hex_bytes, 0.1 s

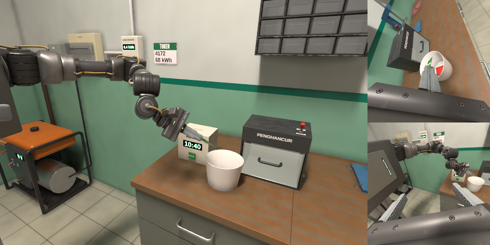R -292 82 237, -3 26 96, 99 -10 6, 110. L 53 292 644, 85 52 4, -46 78 -43, 0. Camera 516, 0 35 94, 100 0 0

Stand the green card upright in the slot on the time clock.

80080080080080080000076674C7EF73D7CB78DFFF
